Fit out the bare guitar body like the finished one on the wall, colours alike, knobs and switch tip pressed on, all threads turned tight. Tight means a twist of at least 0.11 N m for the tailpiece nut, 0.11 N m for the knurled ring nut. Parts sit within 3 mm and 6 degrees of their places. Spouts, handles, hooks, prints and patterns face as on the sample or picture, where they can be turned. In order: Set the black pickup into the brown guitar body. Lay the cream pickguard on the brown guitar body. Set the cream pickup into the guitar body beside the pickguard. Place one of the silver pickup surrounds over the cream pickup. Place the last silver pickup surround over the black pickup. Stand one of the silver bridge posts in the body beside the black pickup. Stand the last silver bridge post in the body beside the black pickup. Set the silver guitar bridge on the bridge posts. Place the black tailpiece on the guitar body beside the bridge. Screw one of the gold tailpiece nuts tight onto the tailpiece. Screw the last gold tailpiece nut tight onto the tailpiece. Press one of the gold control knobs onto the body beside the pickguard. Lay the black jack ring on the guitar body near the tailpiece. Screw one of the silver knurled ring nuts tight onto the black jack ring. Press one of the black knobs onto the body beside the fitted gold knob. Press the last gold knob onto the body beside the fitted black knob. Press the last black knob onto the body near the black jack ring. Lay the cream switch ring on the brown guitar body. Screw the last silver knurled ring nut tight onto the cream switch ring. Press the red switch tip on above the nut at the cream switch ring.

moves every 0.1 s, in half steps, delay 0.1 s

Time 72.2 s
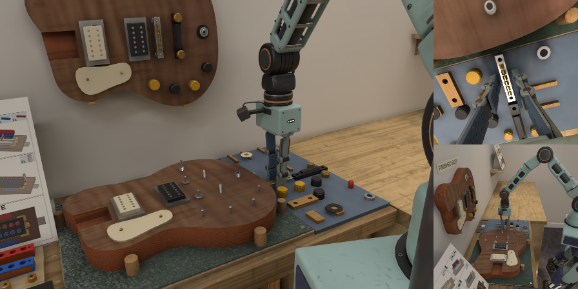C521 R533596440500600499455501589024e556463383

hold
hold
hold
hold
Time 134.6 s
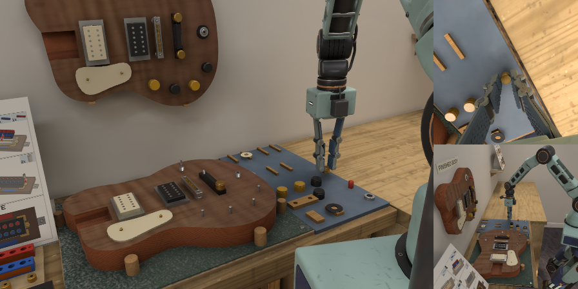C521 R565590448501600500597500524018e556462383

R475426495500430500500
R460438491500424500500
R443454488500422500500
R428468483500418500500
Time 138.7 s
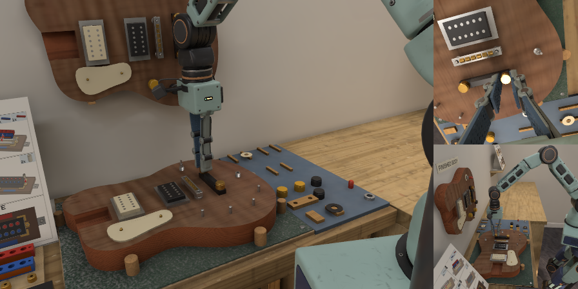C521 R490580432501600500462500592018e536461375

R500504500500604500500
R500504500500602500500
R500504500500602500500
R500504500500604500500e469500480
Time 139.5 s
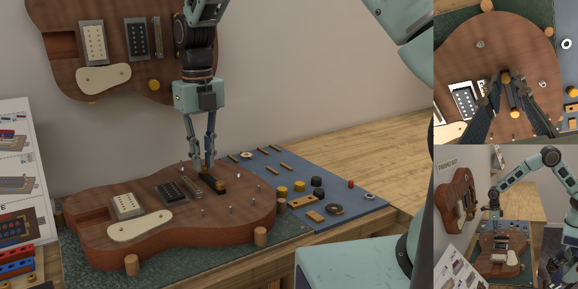C521 R490580432501600500592499539018e525460368

R500504500500604500500
R500504500500602500500
R500504500501604502500
R500504500501604502500
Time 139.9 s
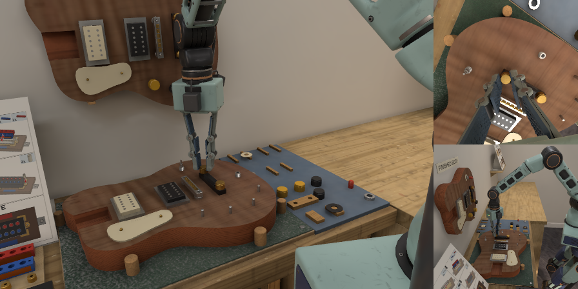C521 R490580432501600500593499463018e520462365

R499504498500604500500
R499504498500604500500e467514479
R499504498500606500500
R500504500500602500500
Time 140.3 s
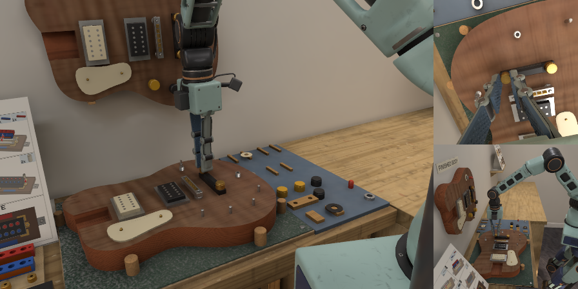C521 R490580432501600500539500408018e514463361

R500504500500602500500
R500504500500602500500
R500504500500602500500
R500504500500598500500
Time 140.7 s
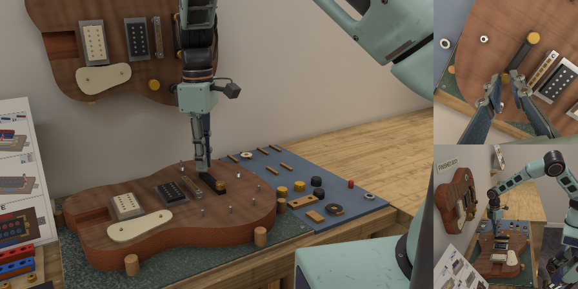C521 R490580431500600500464500407017e508466357

R500504500502562499500
hold
R500502500500504500500
hold
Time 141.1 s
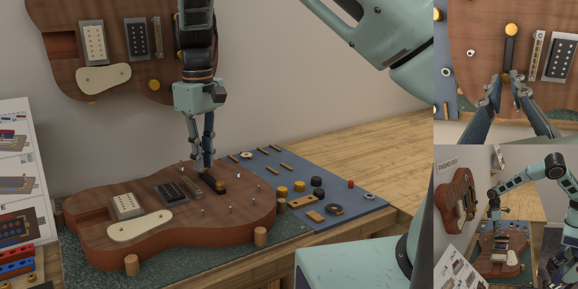C521 R490580431501600500432501426017e505468355

R500504500500500500510
R500504500500500500508
hold
hold
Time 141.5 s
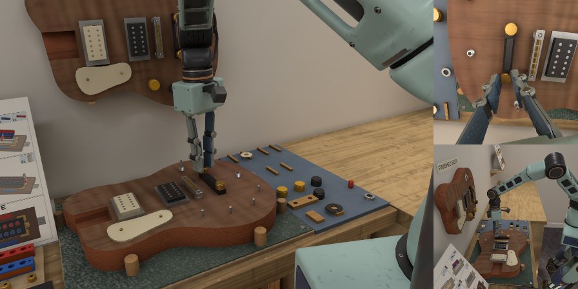C521 R490580431501600500432501427026e505468355

R500500500500492500500
R500498500500456500500
R498498501500418500500
R501498502500400500500e521486513
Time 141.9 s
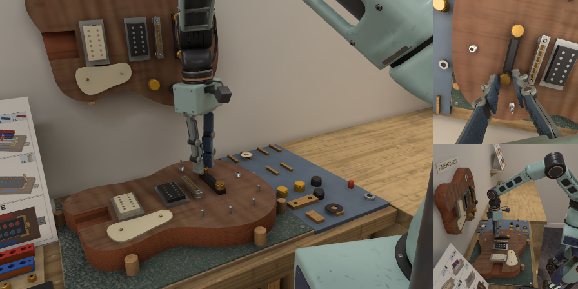C521 R490580431501600500450501413026e506468356

R500500500500398500500
R500500500500398500500
R500500500500398500500
R500500500500396500500
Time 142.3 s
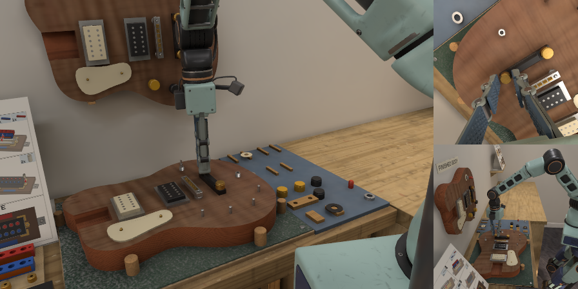C521 R490580432501600500526500403025e511465359

R500500500500398500500
R500500500500400500500
R500500500500398500500
R500500500502398499500
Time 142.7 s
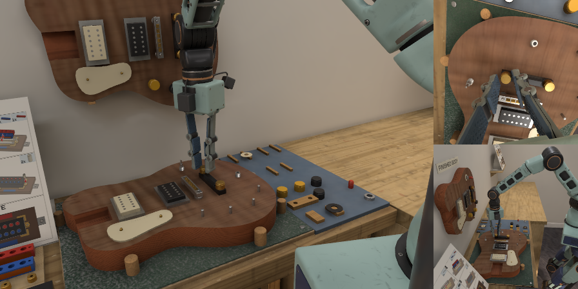C521 R490580432500600500586500449025e517462363

R500500500502400499500
R500500500499396498500
R500500500499400498500
R500500500500400500500
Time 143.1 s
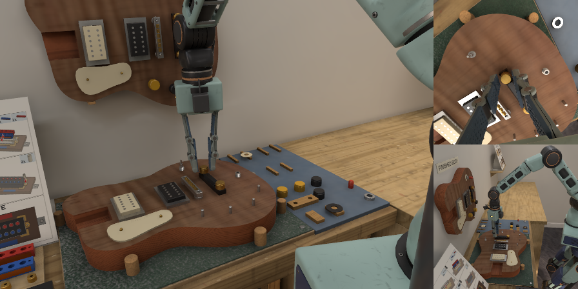C521 R490580432501600501597499524025e523461366

R502500499500398500500
R502500499500396500500
R500500500500396500500e519500514
R500500500499396498500
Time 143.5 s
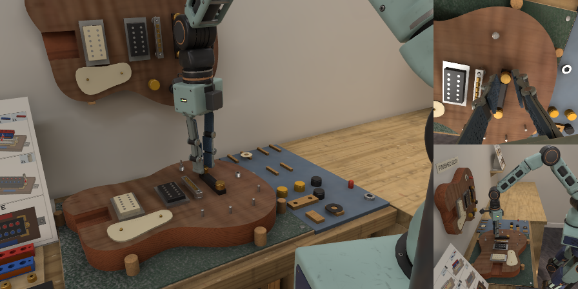C521 R490580431500600501552499585026e529460370

R500500500499398498500
R500500500500398500500
R500500500500396500500
R500500500500396500500
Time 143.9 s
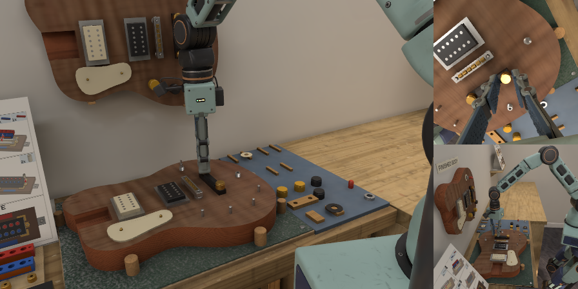C521 R490580431501600500477500597026e534460373

R500502500500398500500
R500500500500398500500
R500500500500398500500
R500500500500398500500
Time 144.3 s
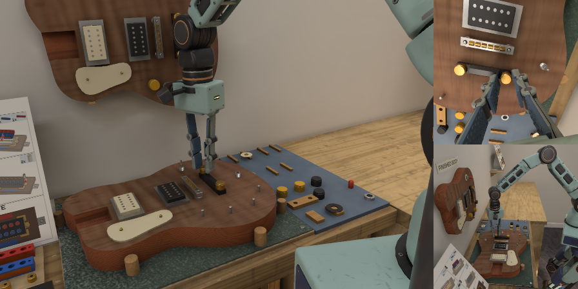C521 R490580432501600500415500553026e539461377

R500500500500406500500
R500500500500440500500
hold
R500500500500498500500
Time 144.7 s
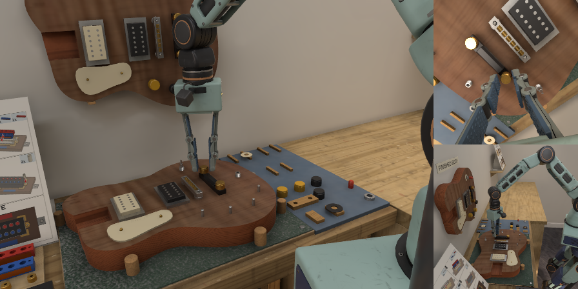C521 R490580432501600500400501501026e544463381

R500500500500500500484
hold
hold
hold
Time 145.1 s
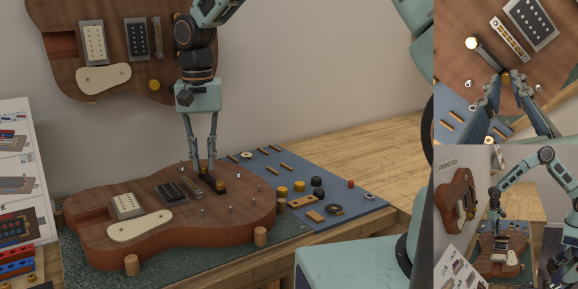C521 R490580432501600500400501500019e544463381

hold
hold
R500500500500508500500
R500500500500544500500
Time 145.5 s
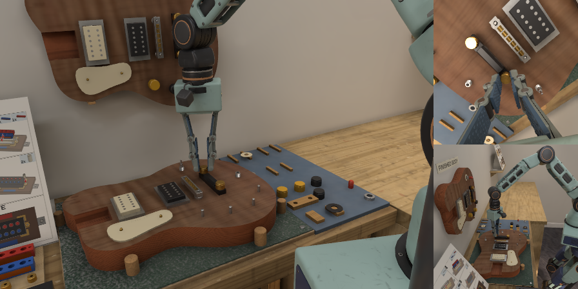C521 R490580432501600500400501501018e544463381

R500500500500582500500
R500500500500600500500
R500500500500600500500e471492479
R500500500500602500500
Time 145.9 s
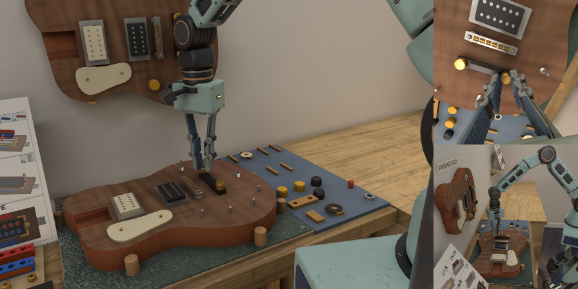C521 R490580432501600500418500558018e541462378

R500500500500604500500
R500500500500602500500
R500500500500600500500
R500500500500604500500
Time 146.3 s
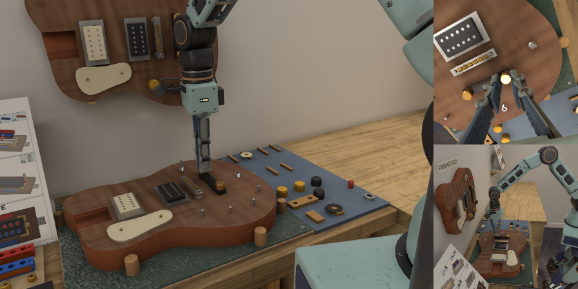C521 R490580432500600500482500598018e535461374

R500500500500604500500
R500500500500602500500
R500500500500602500500
R500500500500604500500
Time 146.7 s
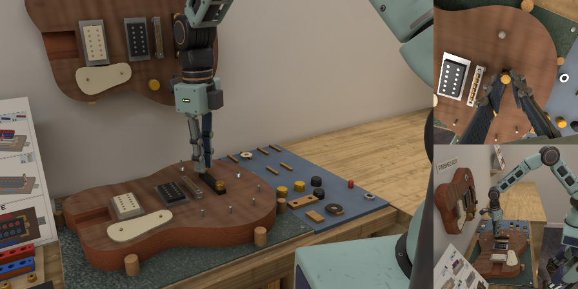C521 R490580432501600500557499582018e530460371

R500500500500604500500
R500500500500604500500
R500500500501602502500e469504480
R500500500501602502500
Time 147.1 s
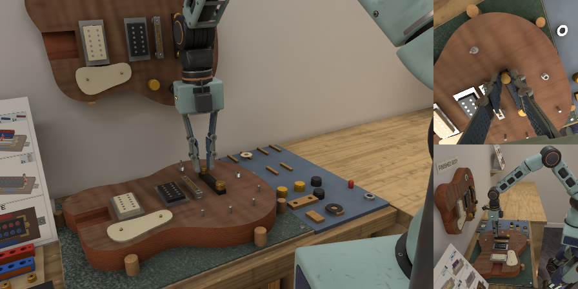C521 R490580432501600500598499519018e524461367

R500500500500602500500
R500500500500602500500
R500500500500602500500
R500500500500602500500
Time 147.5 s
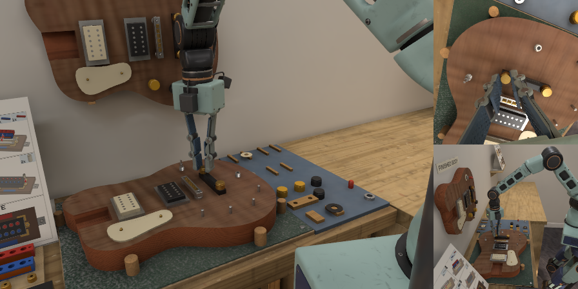C521 R490580432501600500583500444018e518462363

R500500500500600500500
R500500500500602500500
R500500500500604500500
R500500500500600500500
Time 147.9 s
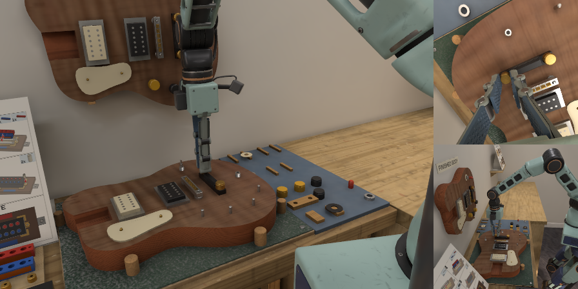C521 R490580432500600500520500402018e513464360

R500500500500602500500
R500500500502602499500e467518479
R500500500500596500500
R500500500500560500500
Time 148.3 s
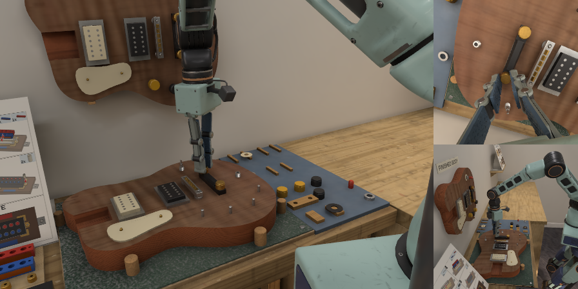C521 R490580431500600500446500416018e506467356

hold
hold
hold
R500500500500500500510
R500500500500500500507
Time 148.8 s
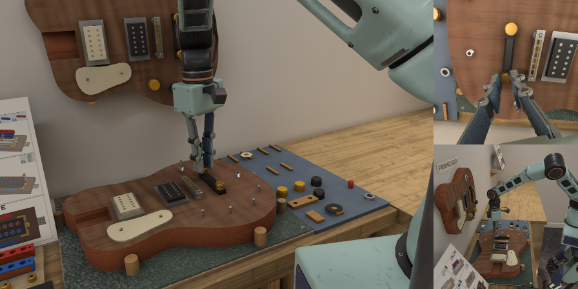C521 R490580431500600500433500426018e504469355

hold
hold
R500500500500478500500
R500500500500436500500
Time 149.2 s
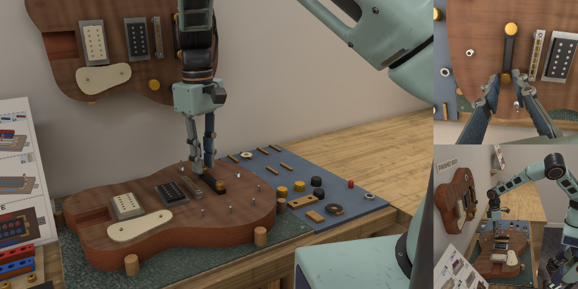C521 R490580431500600500433500426026e504469355

R500500500502406499500
R500500500502398499500
R500500500500398500500
R500500500500400500500
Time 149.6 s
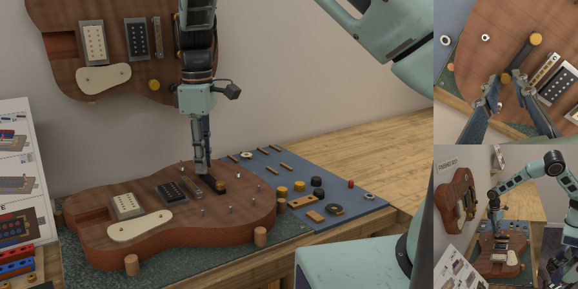C521 R490580431501600501488501401026e509466358

R500500500499400498500
R500500500499396498500e522492514
R500500500500398500500
R502500499500398500500
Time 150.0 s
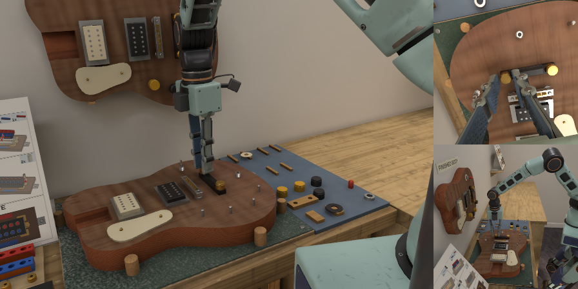C521 R490580432501600500560500420026e515463361

R502498499500398500500
R500500500500398500500
R500500500500398500500
R500500500499398498500
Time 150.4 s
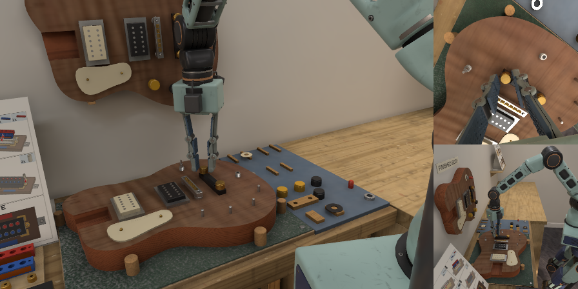C521 R490580431500600501599500485026e521461365

R500500500499396498500
R500500500500396500500
R500500500500398500500
R500500500500398500500
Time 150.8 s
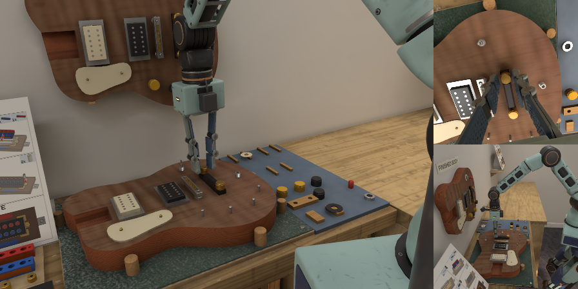C521 R490580432501600500580499559026e527460369

R500500500500398500500e519500514
R500500500500400500500
R499500498500398500500
R500500500500396500500
